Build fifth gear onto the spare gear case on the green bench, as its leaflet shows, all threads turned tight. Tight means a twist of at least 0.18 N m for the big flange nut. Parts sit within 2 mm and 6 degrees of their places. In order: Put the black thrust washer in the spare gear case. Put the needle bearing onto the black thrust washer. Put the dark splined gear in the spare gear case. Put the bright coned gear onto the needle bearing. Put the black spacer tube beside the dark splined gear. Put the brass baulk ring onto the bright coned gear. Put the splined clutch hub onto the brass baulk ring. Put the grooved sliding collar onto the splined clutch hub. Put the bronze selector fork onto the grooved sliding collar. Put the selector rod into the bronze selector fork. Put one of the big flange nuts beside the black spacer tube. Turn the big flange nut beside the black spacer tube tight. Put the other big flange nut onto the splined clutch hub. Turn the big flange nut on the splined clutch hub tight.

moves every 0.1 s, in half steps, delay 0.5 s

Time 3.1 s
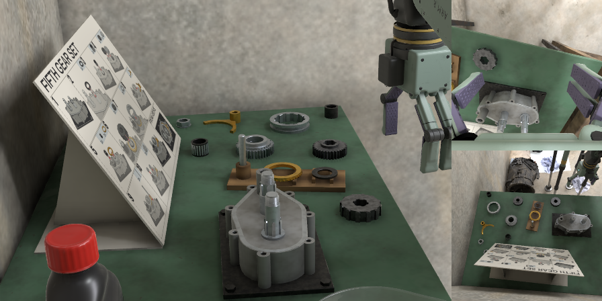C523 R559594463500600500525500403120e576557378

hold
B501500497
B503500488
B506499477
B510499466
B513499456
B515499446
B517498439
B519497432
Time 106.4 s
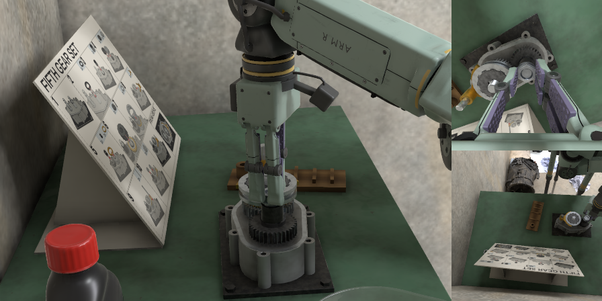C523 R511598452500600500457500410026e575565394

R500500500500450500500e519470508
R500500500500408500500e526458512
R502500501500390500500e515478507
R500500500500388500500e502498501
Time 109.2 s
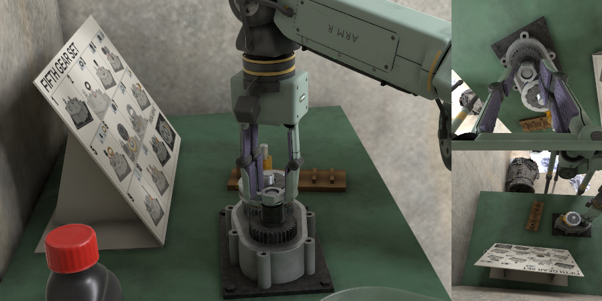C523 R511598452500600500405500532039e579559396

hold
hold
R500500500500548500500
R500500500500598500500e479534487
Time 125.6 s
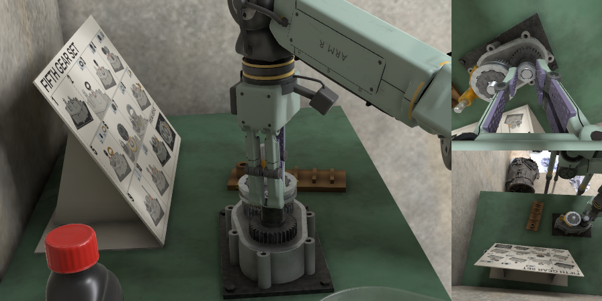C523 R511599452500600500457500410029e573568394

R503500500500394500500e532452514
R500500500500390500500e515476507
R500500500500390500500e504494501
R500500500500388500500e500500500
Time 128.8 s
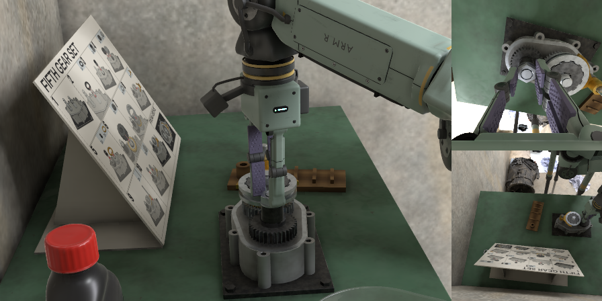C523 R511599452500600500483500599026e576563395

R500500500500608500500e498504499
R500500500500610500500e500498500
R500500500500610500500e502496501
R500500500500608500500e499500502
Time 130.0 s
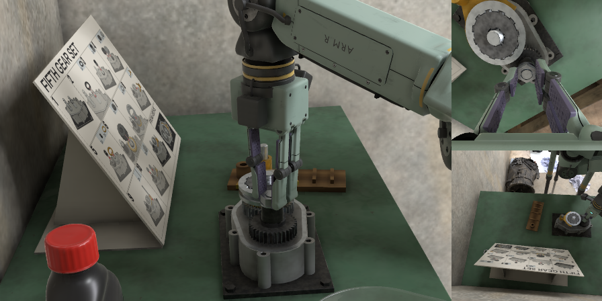C523 R511599452500600500573500431026e576564394

R500498500499540502500
R500498500500528500500
R500498500500516500500
hold
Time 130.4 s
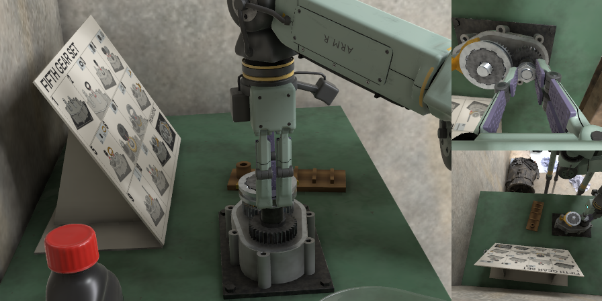C523 R511599452500600501502500400026e576564395

R500498500500506500500
hold
R500498500500506500517
hold
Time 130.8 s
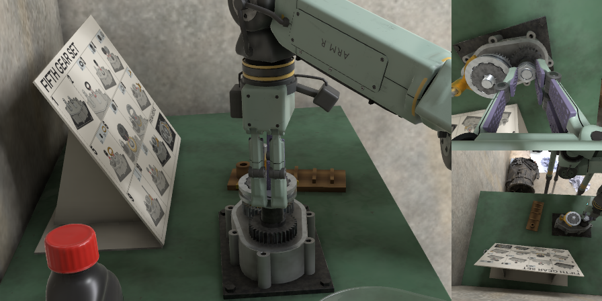C523 R511599452500600500476500403026e574567394

R500500500500504500500
hold
hold
hold
R502494501500498500504
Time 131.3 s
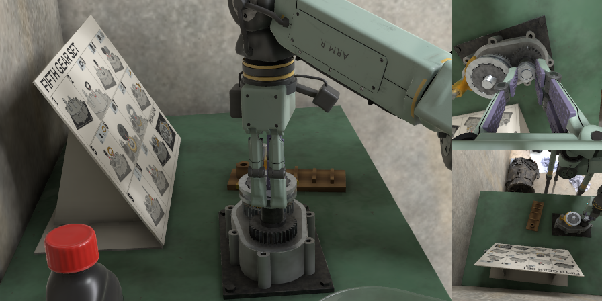C523 R511599452500600500475500403028e574567394

R497466513501490498500
R489442528501476498500e485444524
R476454559503448497500e457446532
R466482586504422495500e427468533
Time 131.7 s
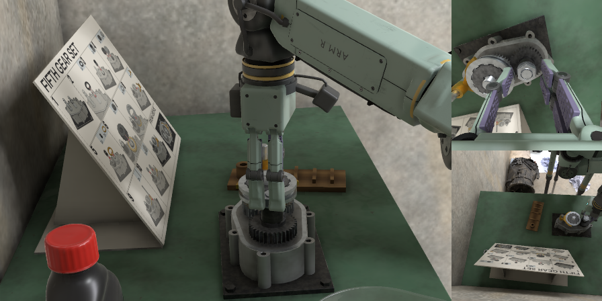C523 R511599452500600500473500404043e574568394

R458498598507410495500e408490534
R460500600507410495500e408498537
R461500601508410494500e407508541
R460498602507410495500e420496547
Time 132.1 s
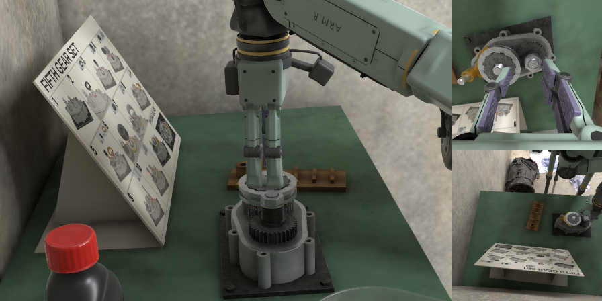C523 R509591456501600501487501401048e572561396

R460500600507410495500e433486551
R461498598508410497500e437488552
R459498597508410497500e436494556
R459498597507410495500e430510561
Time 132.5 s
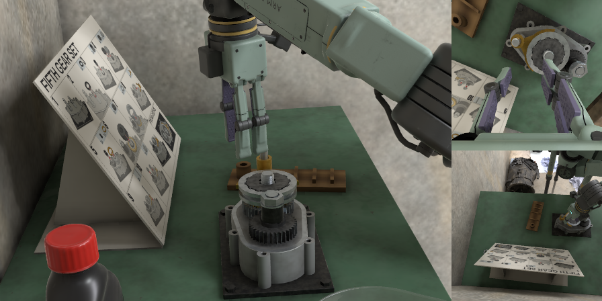C523 R501590478503600506551504414048e553557404

R460498600507410498500e429516568
R457500600506408500500e435510573
R458500598506410502500e445502577
R458498598506410508500e449502585
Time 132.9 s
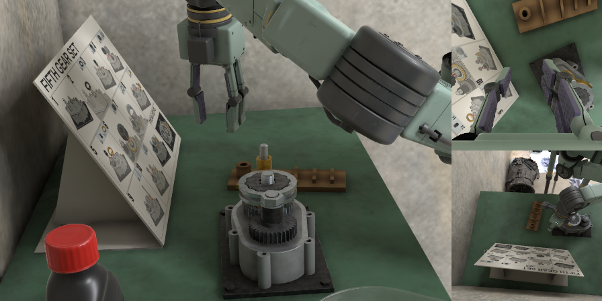C523 R492590500501599512594503466048e537555416

R457498597504410511500e455496593
R457498600502408510500e462490607
R459498597502410510500e469488613
R458498596504410511500e474494623
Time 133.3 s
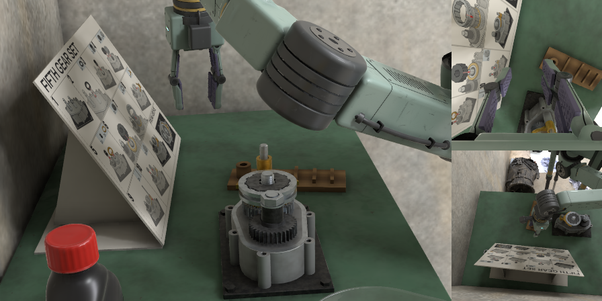C523 R483589522494599514594501534048e522556431

R458500596504410511500e486492630
R458500596502410510500e501490643
R458498596502412510500
R460498590502416510500
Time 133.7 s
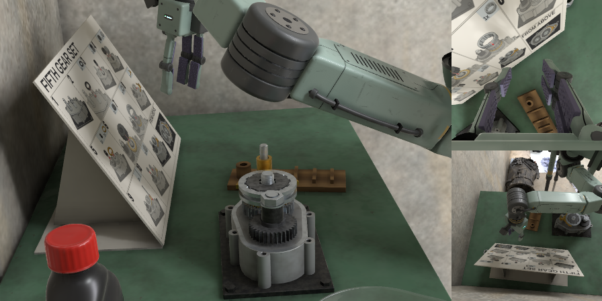C523 R474589544481598506550504586048e511555453

R469502571502432510500
R478506550502452507500
R482508537500462506500
R480510536500464506500
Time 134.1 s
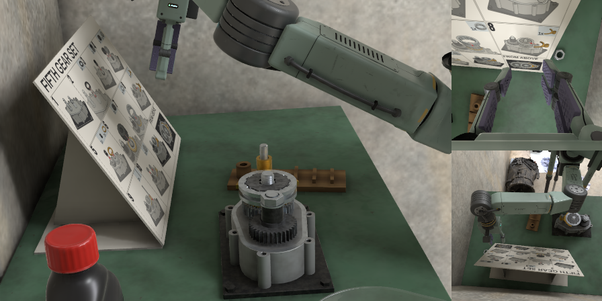C523 R465589565475597492485504599048e508553483

R486526532502470504500
R493556518
R493578505499498502500
R496586499
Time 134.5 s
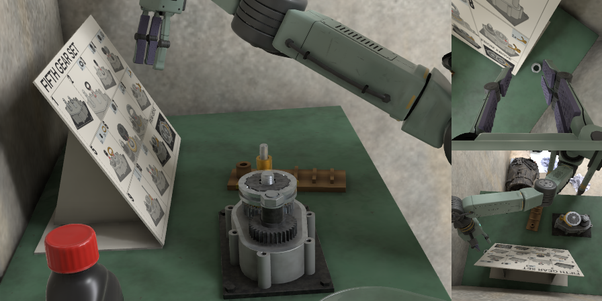C523 R459589580477596482441502581048e514555512

R500584500
R500570500
R498554499
R500534500
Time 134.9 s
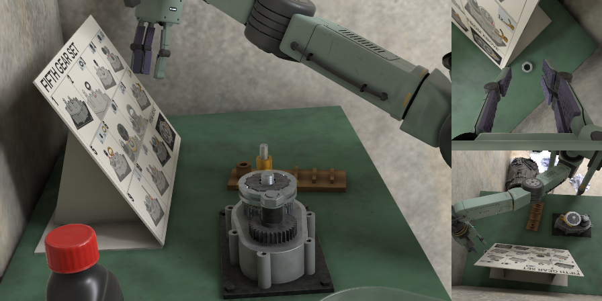C523 R457598585479595478428500570048e519562526

R500520500
R500510500
hold
hold
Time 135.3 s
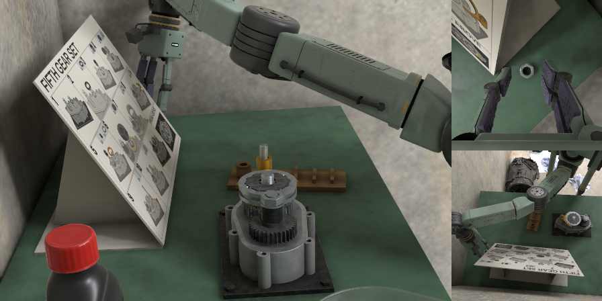C523 R457614585479595478429500570048e513568520

hold
hold
R500518500500492500500
R500532500500486500500
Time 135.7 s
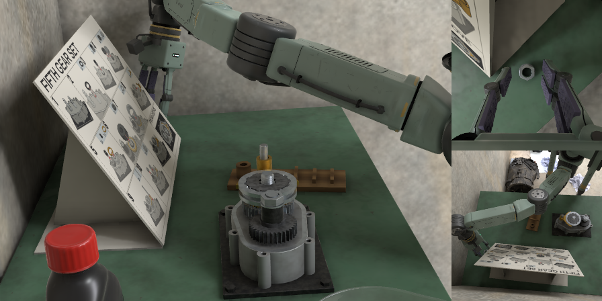C523 R457618585479595478429500570048e511570519

R499532502
R499520502500498500471
R500508500
R500504500
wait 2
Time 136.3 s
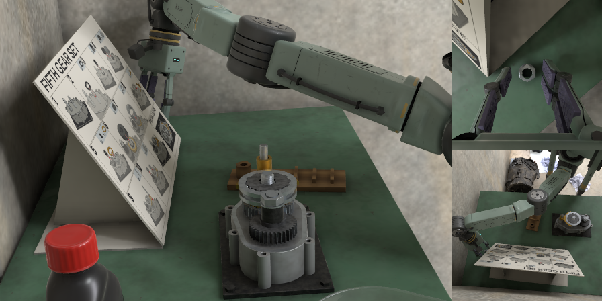C523 R457622585480595477425500566048e511572519

hold
R501462498
R501424498
R500406500502500501490
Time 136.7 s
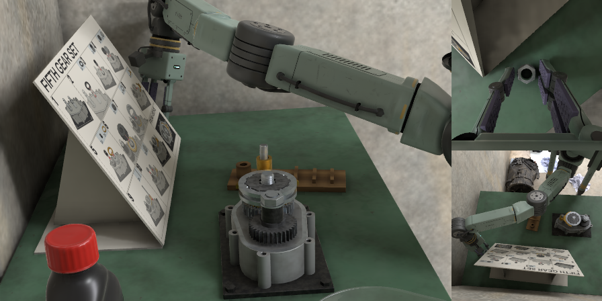C523 R457625585480595477424500565034e511573519

R500410500
R500414500
R503416497
R511434478499504502500
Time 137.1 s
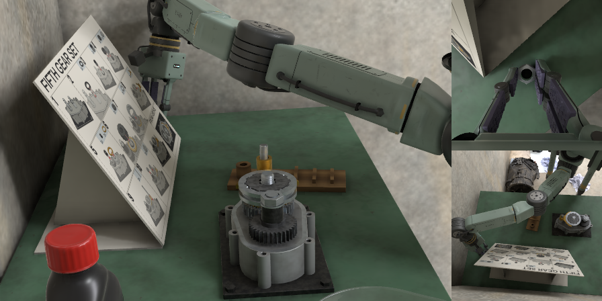C523 R457622585480595476424500565026e511572520

R521460454499508502500
R526476436500510500500
R536488421498514499500e469456371
R543498410500516497500
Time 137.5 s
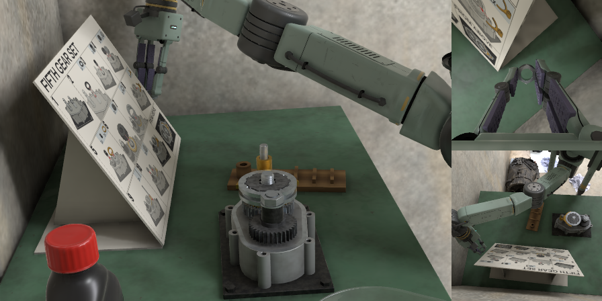C523 R457602585480595477424500565026e517564525

R545500404500516497500
R545500404500516497500
R546500403498516496500e494502384
R545500404498516496500e494516390
